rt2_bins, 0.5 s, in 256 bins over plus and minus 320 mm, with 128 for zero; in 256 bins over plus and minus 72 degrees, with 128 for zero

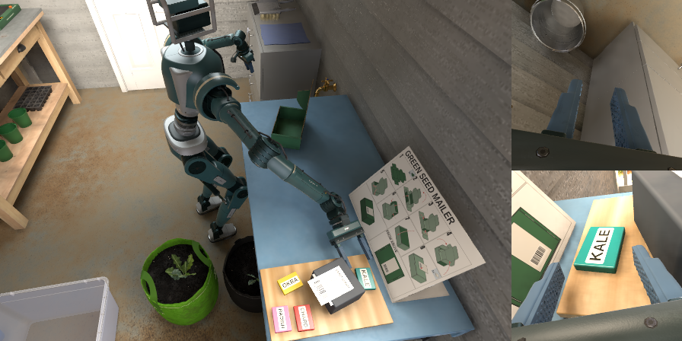R 241 -909 46, -6 -94 -35, -100 7 -1, 70. L 429 295 62, 31 3 -95, -13 99 -1, 30. Base. Camera -243 -1124 975, 29 58 -76, 89 -45 0

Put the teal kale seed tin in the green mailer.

0 127 115 121 128 129 128 93 128 128 128 128 128 128 185 128 128 128
